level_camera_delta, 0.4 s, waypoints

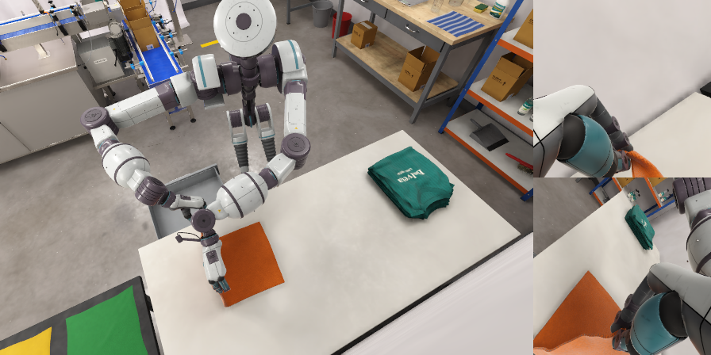R -326 1063 548, 16 90 -40, 93 0 37, 0, tips 20 47 154, 30 62 155, 7 63 154. L -215 1063 294, 13 94 -30, -36 33 87, 0, tips 19 -50 153, 30 -65 156, 6 -58 151. Base. Camera 2094, -4 81 59, 100 5 0

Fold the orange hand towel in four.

R545516518503502502501t506540481i498475487m500491495 L545518517507501502500t507463482i498529486m501505497 B500500500
